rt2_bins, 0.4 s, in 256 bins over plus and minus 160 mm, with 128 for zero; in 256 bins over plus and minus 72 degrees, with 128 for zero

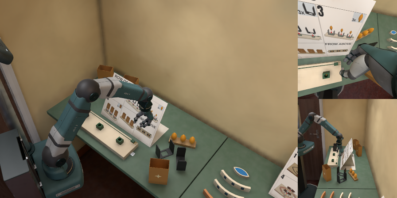R 530 109 195, -56 23 -80, 73 -31 -60, 29, tips 15 25 124, 24 69 126, 6 69 125. Base. Camera 42 -846 1451, 35 61 -70, 88 -48 2

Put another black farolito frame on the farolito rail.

0 186 75 102 128 128 145 178 128 128 128 128 128 128 128 128 128 128 128 128
